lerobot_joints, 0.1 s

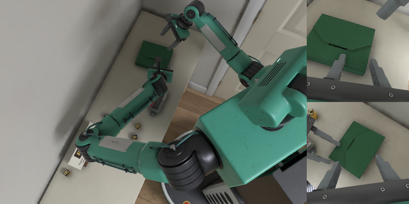R joints 23 3 -15 89 40 -95 121, 608 -56 127, 9 56 -83, 99 -14 1, 73. L joints 44 33 -89 103 7 -42 -125, 535 12 54, 56 -48 -68, -66 -75 -2, 50. Torso joints 784. Base. Camera 32 366 1419, 26 -16 -95, -52 -85 0
{"right_j1.pos": 23.4, "right_j2.pos": 2.7, "right_j3.pos": -14.5, "right_j4.pos": 89.5, "right_j5.pos": 39.7, "right_j6.pos": -94.7, "right_j7.pos": 120.9, "right_grip.pos": 66, "left_j1.pos": 43.9, "left_j2.pos": 33.2, "left_j3.pos": -88.8, "left_j4.pos": 103.4, "left_j5.pos": 6.9, "left_j6.pos": -42.0, "left_j7.pos": -124.9, "left_grip.pos": 46, "t1.pos": 784.2, "forward.pos": 0.0, "left.pos": 0.0, "turn_left.pos": 0.0}

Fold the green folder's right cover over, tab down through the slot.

{"right_j1.pos": 19.0, "right_j2.pos": 2.5, "right_j3.pos": -10.1, "right_j4.pos": 96.4, "right_j5.pos": 41.6, "right_j6.pos": -93.7, "right_j7.pos": 124.1, "right_grip.pos": 81, "left_j1.pos": 48.9, "left_j2.pos": 39.0, "left_j3.pos": -93.6, "left_j4.pos": 102.7, "left_j5.pos": 13.2, "left_j6.pos": -30.2, "left_j7.pos": -130.9, "left_grip.pos": 46, "t1.pos": 784.3, "forward.pos": 0.0, "left.pos": 0.0, "turn_left.pos": 0.0}
